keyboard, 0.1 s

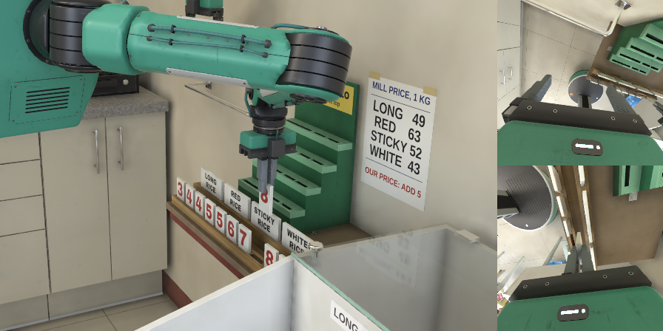R 49 505 1394, -1 100 0, 88 1 48, 7. L -114 275 1883, 0 100 0, 62 0 -78, 110. Base. Camera 675, 1 31 95, 100 -2 0

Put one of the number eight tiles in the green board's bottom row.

R> d6 f2 w20 x1
